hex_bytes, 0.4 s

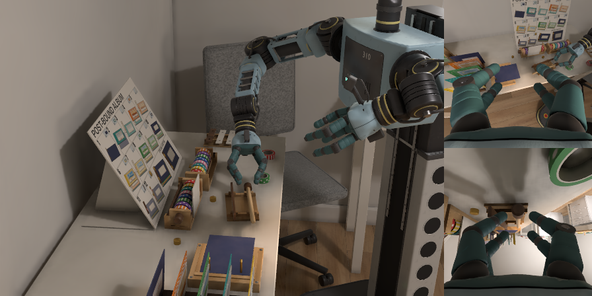R 70 765 1473, 3 67 -74, 100 -1 3, 33, tips 19 -24 131, 19 25 131, -19 24 131, -19 -24 131. L 202 497 1137, -79 53 32, 37 0 93, 56, tips 19 36 131, 19 -36 131, -19 -36 131, -19 36 131. Base. Camera 814, 0 42 91, 100 0 0

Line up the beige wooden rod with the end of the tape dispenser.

81F80483E800800800B488008008008008008008008008008008008007FE7FC8008008008007DD800800800800800800800800800800800800800800800
